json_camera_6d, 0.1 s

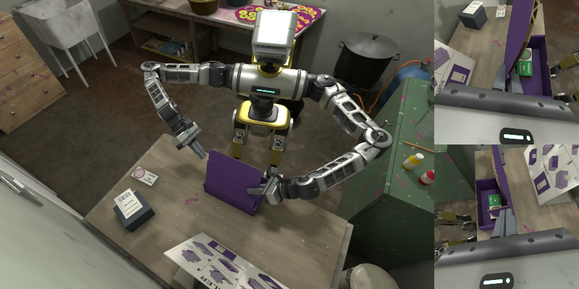R -57 41 875, 60 77 20, -52 57 -64, 2. L 128 168 835, -73 16 67, 53 -49 69, 8. Base. Camera 969, -5 -60 -80
{"right": {"position": [-0.057, 0.041, 0.875], "rotation": [0.606, -0.278, -0.745, -0.518, 0.573, -0.636], "gripper": 0.002}, "left": {"position": [0.128, 0.168, 0.835], "rotation": [-0.436, -0.857, -0.274, 0.527, -0.490, 0.694], "gripper": 0.008}, "base": [0.000, 0.000, 0.000]}

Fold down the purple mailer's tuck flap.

{"right": {"position": [-0.052, 0.008, 0.853], "rotation": [0.743, -0.189, -0.642, -0.464, 0.546, -0.698], "gripper": 0.000}, "left": {"position": [0.137, 0.162, 0.849], "rotation": [-0.365, -0.915, -0.173, 0.500, -0.349, 0.792], "gripper": 0.007}, "base": [0.000, 0.000, 0.000]}
